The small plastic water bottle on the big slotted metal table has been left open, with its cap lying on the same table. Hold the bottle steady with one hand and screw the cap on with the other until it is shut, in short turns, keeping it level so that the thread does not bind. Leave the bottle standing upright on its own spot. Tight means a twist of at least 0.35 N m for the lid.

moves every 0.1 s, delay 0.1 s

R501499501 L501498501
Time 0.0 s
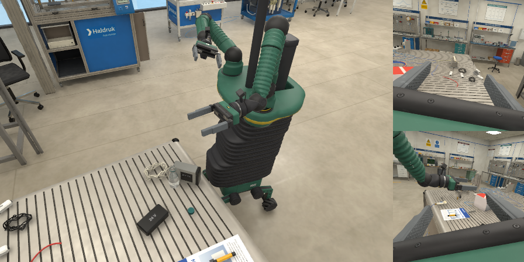C541 R517631515505507400406466492110e518629661 L502644415410507457458512590110e584586498

B501503501
B503509503
B507519506
R502499494 B510528509
B513537511
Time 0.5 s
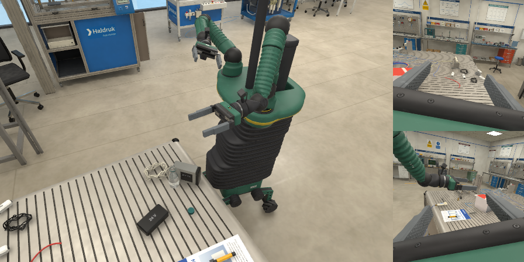C541 R517631511507506400406466492110e516629656 L503642411411507456457512589110e584586494

B516544513
B518550516
L502500497 B519555518
B521559519
B522561519
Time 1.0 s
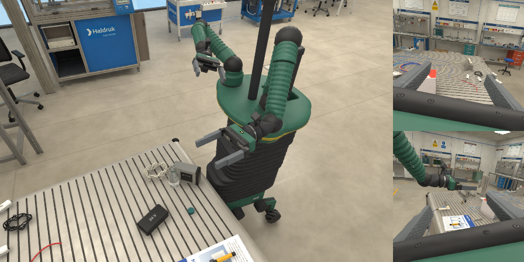C541 R520631475513507401407466486110e510627623 L512644375413507450451512587110e587586466

B522563520
B521563520
B521560519
B520557518
B518552516
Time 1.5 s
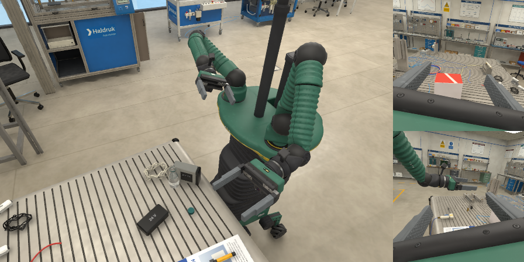C541 R526632433520507402408466479110e505628582 L525644333417507444445511583110e594586431

B516546515
B514539513
B511531510
B508522507
B505513504
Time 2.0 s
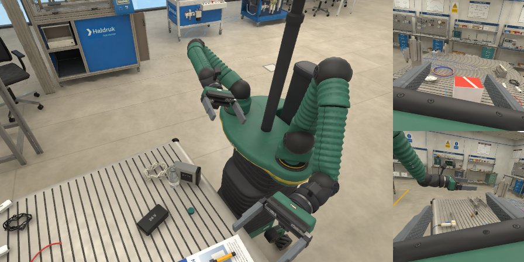C541 R532632406525508403410466474110e503629553 L536644306420507440441511580110e600585406

hold
hold
hold
hold
hold
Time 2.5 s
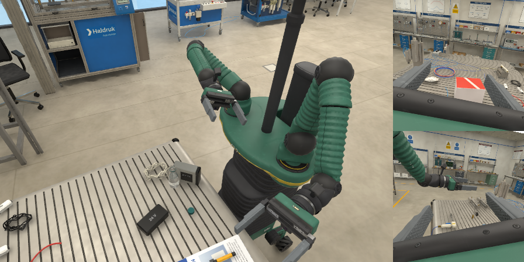C541 R532631406525507403410466474110e503630549 L536643306420507440441512580110e601585403

hold
hold
hold
hold
hold
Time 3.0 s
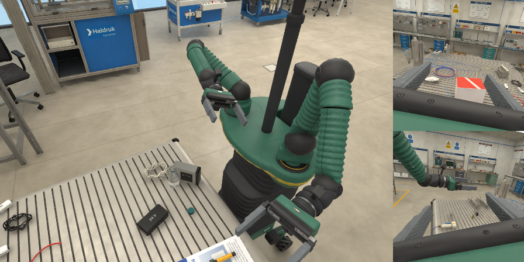C541 R532631405525507404410466474110e503628548 L537644304420507440441511580110e601586402

R495511499504499502500 L495505507500505499500
R488524496508498505500 L489513513500510498500
R482536493511498507500 L484520518500514497500
R478544492514497508500 L480525521500517495500
R478548493516497508500 L479527523501519495500
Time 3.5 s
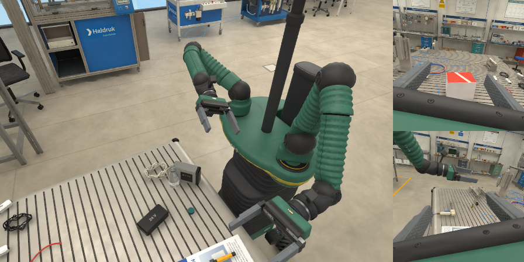C541 R527641403527518405412463468110e499630545 L532649309414510450451513586110e600587397

R478548494516497508491e490495480 L480527524501520495500
R479548494516498509500e491492478 L481526525500519496500
R480548495516498509483 L481526525500519496495
R481549496516497509500 L481527525500519495500
R481549496516497509491 L481526524500519495493
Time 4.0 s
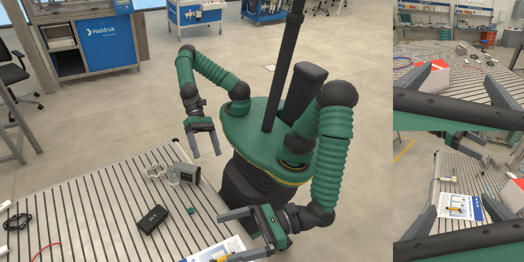C541 R514671399527551418422462451092e493630534 L520666323403519486489516598105e597592383

R482549497516498509500e495486467 L481526524501519495500
R484550498516498510491e496487465 L482526524501519495495
R485550499516497510500 L482526525500519495500
R486550500515497509491 L483526525500518495495
R488550500515498509500 L483526525500518495500
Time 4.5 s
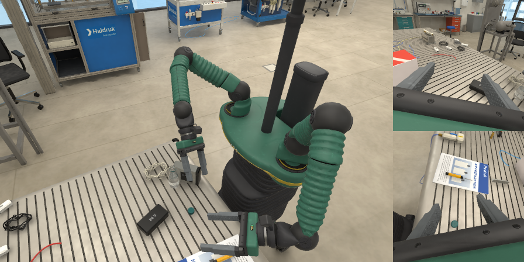C541 R505696397522573436430466437074e489625516 L510679334405527518522514596096e590600370

R489550501515498510491e500495454 L483526524500519495495
R491550502516497510500e500501453 L483526524500519495500
R492549502515497509500e501504453 L484526524500518495496
R494541502513498508500e503505459 L484526524500518495500
R496531503510499506500 L484525524500518495495
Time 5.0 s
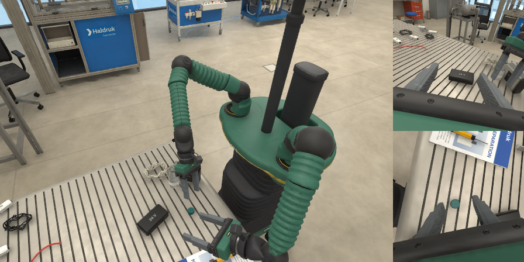C541 R499726397512592463440477424056e489624493 L500696348422535552558510581082e580612360

R499517503505500504500 L484525524500518495500
L485525524500518496495
L485525524500518496500
R500498501500500500500 L485524524500518495500
L487521520500515496500
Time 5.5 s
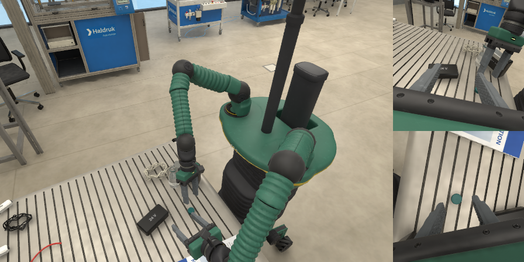C541 R498733397507595469441479422056e490625484 L491710360448540575583503556072e565629355

L490516515500511497500
L496508509500506499500
L500501504499502500500
R502498502
hold
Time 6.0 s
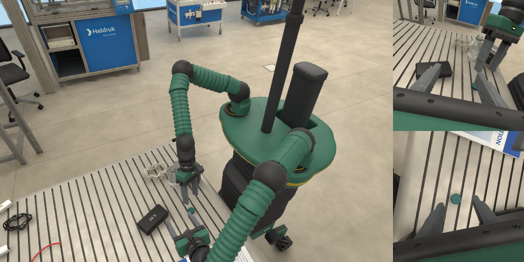C541 R498733397508595469441479422056e490626484 L488717365461542582590500543072e557641356

hold
hold
L500497502
R501498502
hold
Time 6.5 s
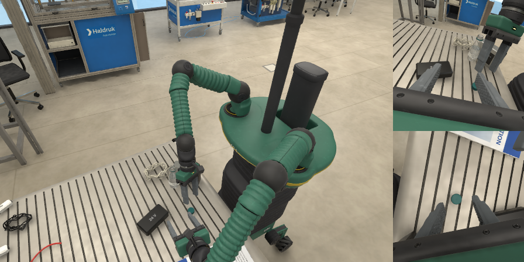C541 R498733397508595469441479422056e490625484 L488716365460542581590500544072e557640356

hold
R500498501
hold
R500502501503500501500
R500510500507500502500
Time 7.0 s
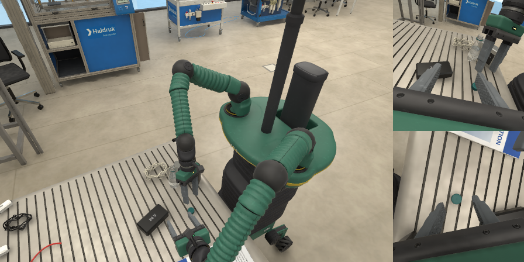C541 R498733397507595470441480422056e490625484 L488716365460542581590500544072e557640356

R501516498511500503500 L501498501
R501520497514500503500
R500520496515500504500
R500520497514500504500e508523463
R501521499511500504500e506524471
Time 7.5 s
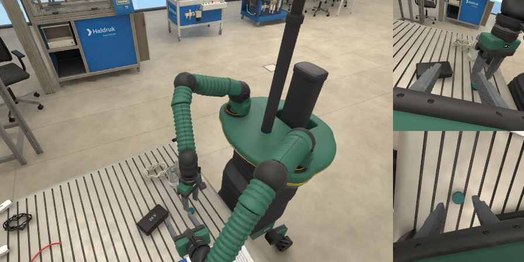C541 R498743395503600493442496419056e493632469 L488716365460542581590500544072e557640356

R501523501e503520482
R500520502501500501490
R500515502
R500509501
hold
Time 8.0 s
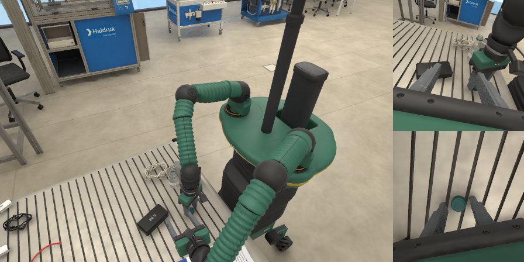C541 R498754395500600500442500418046e494641460 L488716365460542581590500544072e557640356

hold
hold
R500499502500500500460
R500499502500500500460
R500498501500500500460
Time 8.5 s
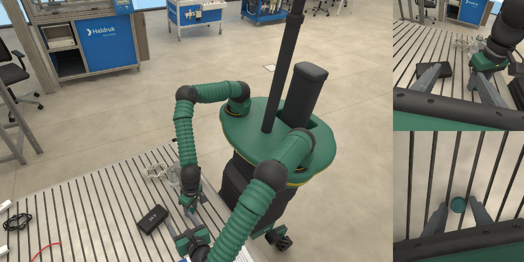C541 R498755395500600500442500418038e494641459 L488716365460542581590500544072e557640356

R501498501500500500469
hold
hold
R499493503500498500500
R498483505500496500500
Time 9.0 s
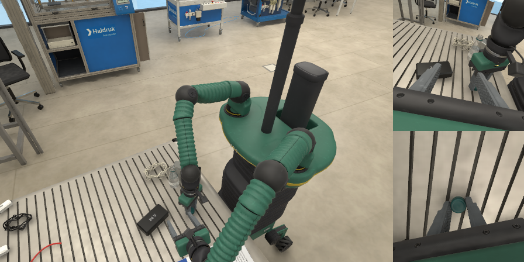C541 R498754395500600500442500418031e494641459 L488716365460542581590500544072e557640356

R497469508500492500500 L499500508500501500500
R495457510500489500500e497478520 L497505519500503500500
R494450513500487500500e497477523 L495510531500506500500
R493448514500487499500 L494514541500508500500
R492450515500487499500 L493516545500508500500
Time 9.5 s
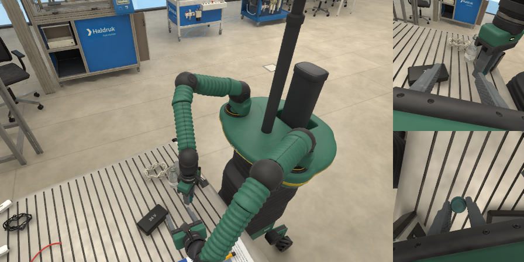C541 R496737399499600500456499410031e493631468 L486719371464542584592500539072e554641358

R491455518501486500500 L493517547500508500500
R488463523501486500500e499485525 L493517546499509500500
R485472528501486499500e496490530 L493517546499509500500
R480481535501486499500e495493533 L492517546500508500500
R477490541501487500500e495495536 L492516546500508500500
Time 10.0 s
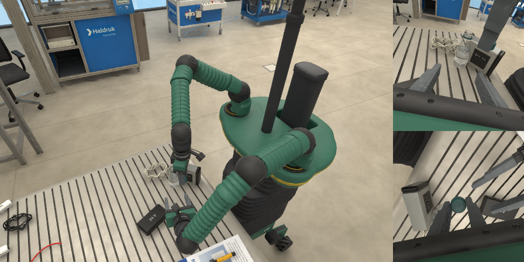C541 R489715411500600500483500401031e494619483 L482730398480542589597500522072e545645365

R476498544500487500500e495499537 L493516546499508500500
R476504543500487500500e495502535 L493517546499508500500
R481508535501489500500e495506526 L493515542500508500500
R489512521501492500500e494508513 L494512534500506500500
R496511509501495500500 L497508521500504500500
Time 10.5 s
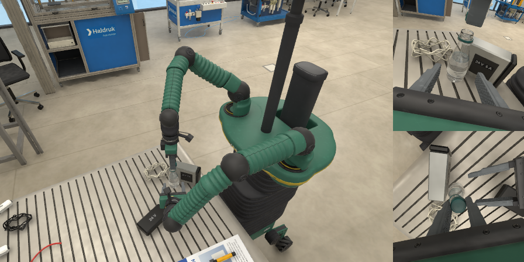C541 R477717432500600500506500400031e492618502 L477739422494542591600500507072e536654376

L500503509
hold
R502498499
hold
hold
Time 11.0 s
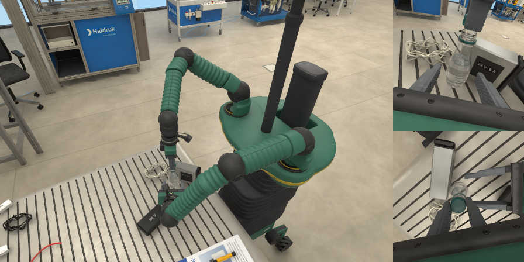C541 R476719433500600500508500400031e491620503 L477741425496542591600499504072e533657379

hold
R501498499 L502498499
hold
hold
hold
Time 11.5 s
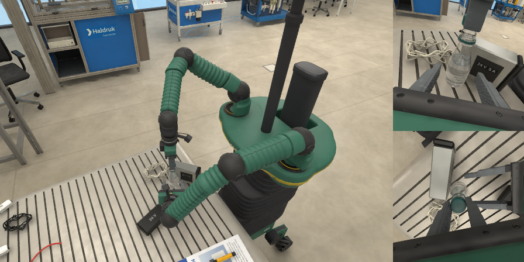C541 R476719432500600500508500400031e491620503 L477741425496542591600500505072e534657379

R501500500 L500505513
R501501500 L500510524499499501489
R501501500 L500510524
R502501500 L500506516
L501503508
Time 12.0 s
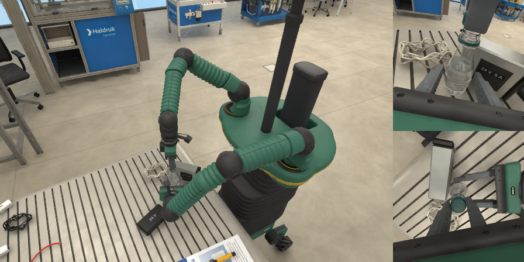C541 R476720432500600500508500400031e491620502 L476745433495542590600500505061e532658381

L502500503
hold
R501499501 L502498501500500500460
L501498501500500500460
L501498500500500500460
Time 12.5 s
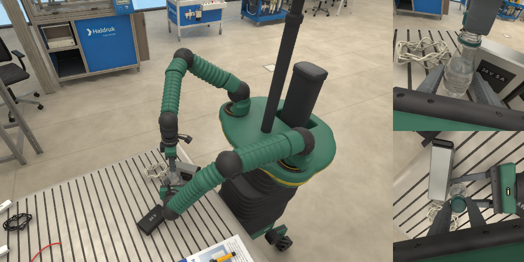C541 R476721432500600500508500400031e490620502 L476746435495542590600500505052e532658382

L501498500500500500490
L501498500500500500490
L501498500500500500490
hold
hold
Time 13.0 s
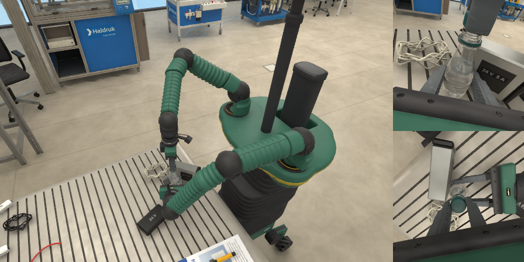C541 R476721432500600500508500400031e490620502 L476746435495543590600500505051e532658382

hold
hold
hold
hold
R501500500
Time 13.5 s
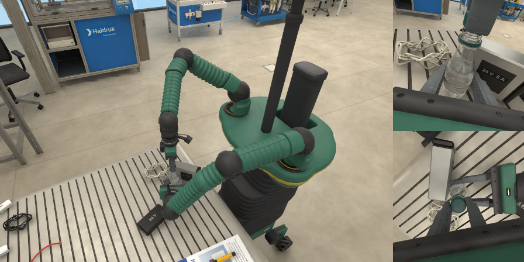C541 R476721432500600500508500400031e490620502 L476746435495543590600500505051e532658382

R501502500
R501503500
R501503500
R501503500
R501503500
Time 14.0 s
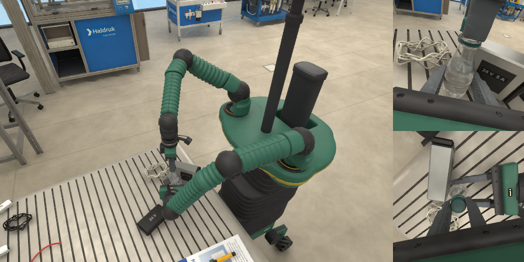C541 R476722432500600501508501400031e490621502 L476746435495543590600500505051e532658382

R502502500
R501498500
hold
hold
R502499500
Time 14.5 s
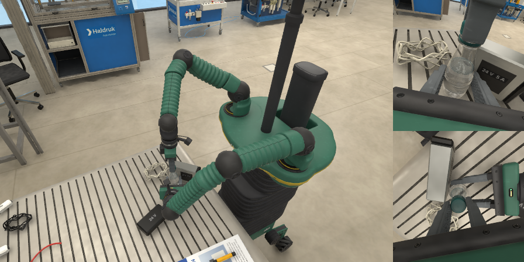C541 R476723432500600500508500400031e490621502 L476746435495542590600500506051e532658382

hold
hold
R501499500500523500500
R501499500500546500500e507490492
R502499500500555500500
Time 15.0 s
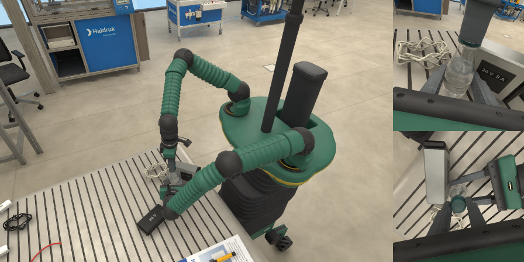C541 R476723432500600500485500401031e491620501 L476746435495542590600500505051e532658382

R502499500500555500500e509488490
R501499499500556500500
R501499499500556500500e509490489
R501499499500556501500
R501499500500552501514
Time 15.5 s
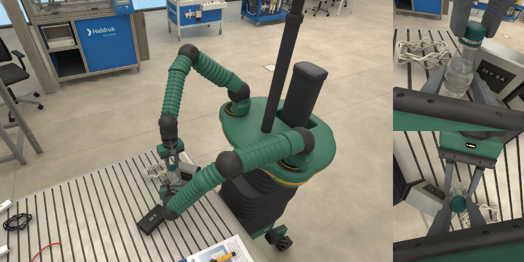C541 R476723432501600500407501463031e496613495 L476746434495542591600500505051e532659382

R501499499500532500510e510491488
R501498500500511500500
hold
R501499501500496501500
R501499500500477500500
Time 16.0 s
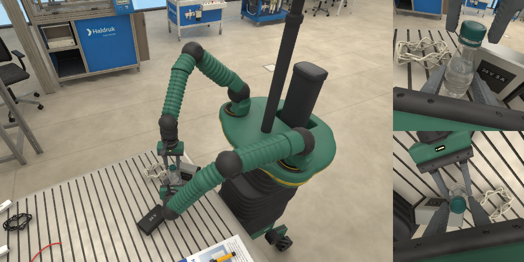C541 R476723432500600500400500501041e501609491 L476746435495543590600500505051e532658382

R502498500500456500500e489510509
R501498501500446500500
R501499501500444500500
R501499501500444500500e486515512
R501499500500444500500
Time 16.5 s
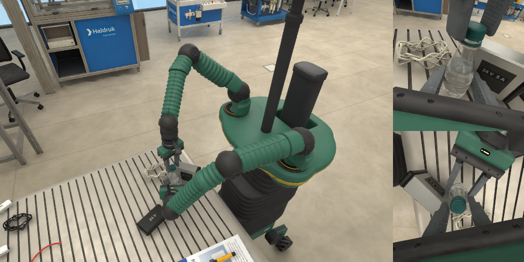C541 R476723432500600500434500425041e497613495 L476746435495543590600500505051e532658382

R501499500500445500500
R501499500500448500500e489515509
R501498500500468500500
R501498500500489500500
hold
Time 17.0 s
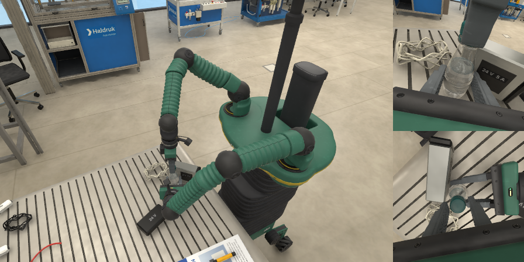C541 R476723432500600500508500400041e491619500 L476746435495543590600500505051e532658382

R502499500500500500474
hold
hold
hold
R501499500500504500500
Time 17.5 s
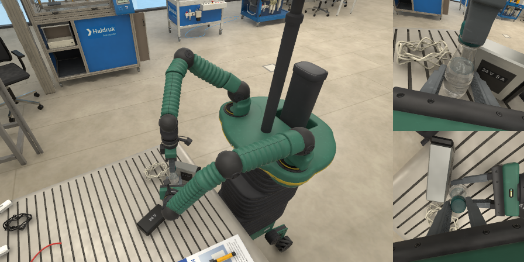C541 R476723432500600500509500400030e491619500 L476746434495543590600500505051e532658382

R501499500500523500500
R502499500500544500500e506492493
R502499500500554500500
R501499500500556500500
R501499500500556500500e509490489
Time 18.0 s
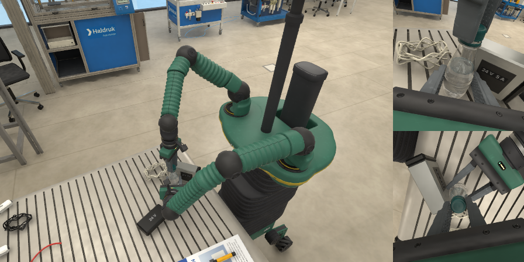C541 R476723432500600500446501416030e494616497 L476746434495543590600500505051e532658382

R501499499500555500500
R501499500500555501500e510491489
R501499500500552501514
R501499500499533501510
hold
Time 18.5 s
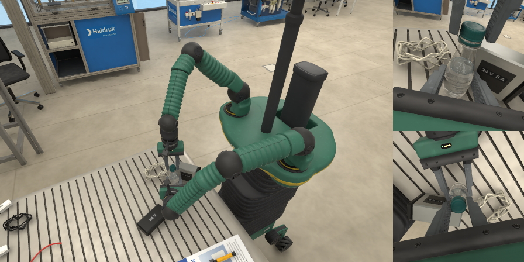C541 R476724432500600500400500497041e500610491 L476746435495542590600500505051e532658382

R501498500500501500500
R501498501500496500500
R501499500500477500500
R501499500500456500500
R502499500500446500500
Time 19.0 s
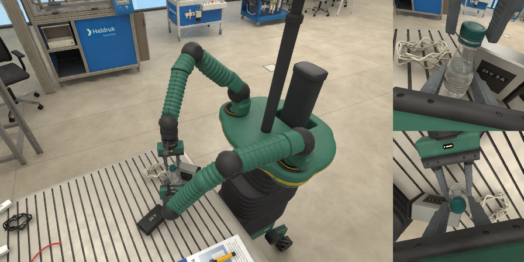C541 R476724432500600500402500479040e500609491 L476746435495543590600500505051e532658382

R501498501500444500500e487512511
R501498501500444500500
R501499501500444500500e487515511
R502499500500444500500
R501499500500449500500e489515509
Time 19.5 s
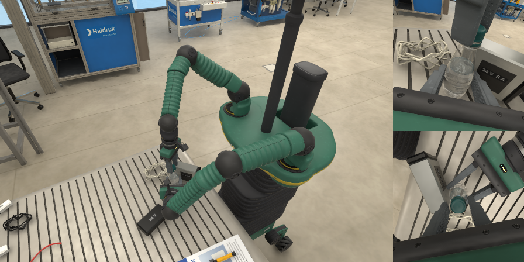C541 R476724432500600500470500405040e494615497 L476746435495543590600500505051e532658382

R501498500500468500500
R501499500500488500500
hold
R502498500500501500475
hold
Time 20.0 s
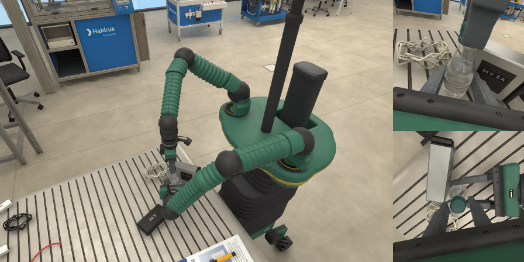C541 R476724432500600500509500400040e492619500 L476746435495543590600500505051e532658382

hold
R501499500
hold
hold
R501499500500503501500
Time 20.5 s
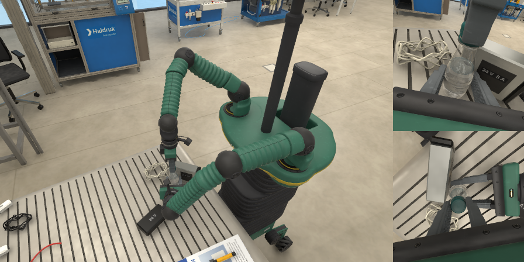C541 R476724432501600500508500400031e492619500 L476746435495543590600500505051e532658382

R501499500500523501500
R501499500500544500500e506492492
R501499500500554500500
R501499500500555501500e509489489
R501499500500553501500
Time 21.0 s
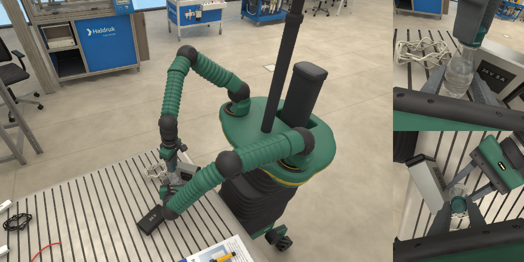C541 R476724432501600500455500410031e495615497 L476746435495543590600500505051e532658382

R501499500500549500500
R501499500500543500500e507494491
R501499500500537501500
R501499500500532501500
R501499500500528500500
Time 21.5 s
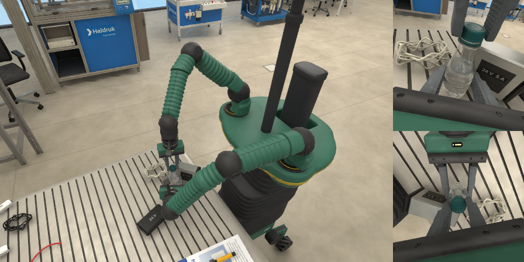C541 R476724432500600500402500480031e500610492 L476746435496542590600500504051e532659382

R501499500500523500500e508495489
R500499500500519501500
R500499500500512501500e506496492
hold
hold
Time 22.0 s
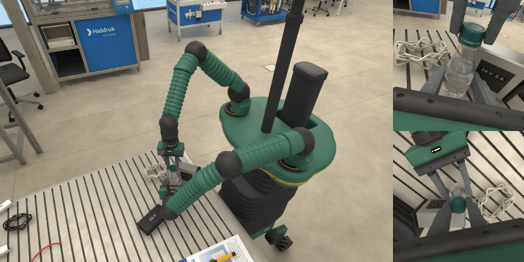C541 R476724432500600500401500511031e504607487 L477746435497542591600499504051e532659383

hold
R500499500500501500527 L500499500500498501514
L500498500500498501512
hold
L501499500
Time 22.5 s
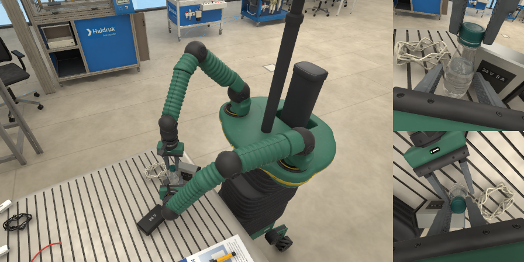C541 R476724432501600500401501511031e504607487 L476745435496542591600500505063e532659382

hold
hold
hold
hold
hold
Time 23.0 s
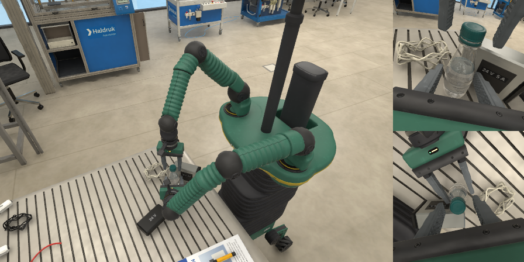C541 R476724432501600500401501512058e504607487 L476746435495542590600500506063e532658382

hold
R502491501 L501495494
R502479501e513489499 L501490483
R505469503498500503500e526478503 L502484472
R509463506494500507500e541468511 L504479463
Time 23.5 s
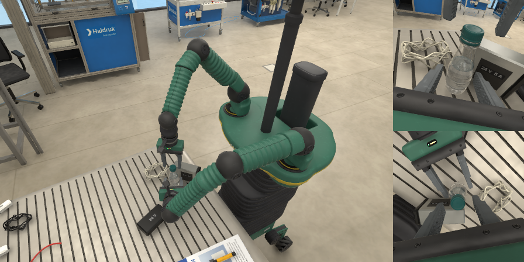C541 R476719432500600500401500512058e506604487 L476743430495542590600500506063e533657381

R514462511490500510500 L504471463
R517462514488500512500 L503464468
R517467514490500512500 L502463476
R513474512492500510500 L501467483
R508483508494500506500 L501477489
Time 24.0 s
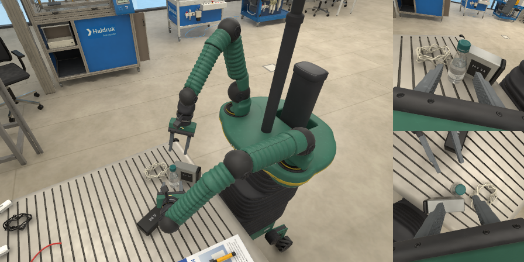C541 R484700438480596482403482514058e536587496 L477727413495543590600500506063e537650374

R503492504 L500490495
R500498501500500500500
hold
hold
hold
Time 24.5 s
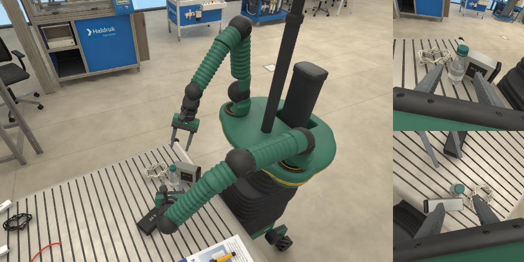C541 R484697439476595479403479514058e547585496 L477723411495542590600500506063e538647374

L502498501
R502498501
R502498502 L501498501
hold
R501498502
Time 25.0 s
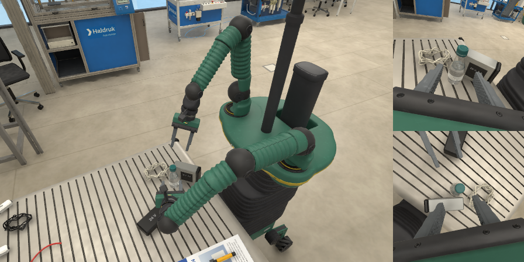C541 R485697440476595479403479514058e548585496 L477723411495542590600500506063e538647374

hold
hold
L501499501
hold
hold
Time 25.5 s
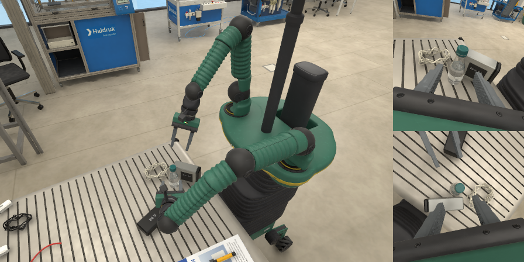C541 R485697440476595479403479514058e548585496 L477723411495542590600500506063e538647374

hold
hold
hold
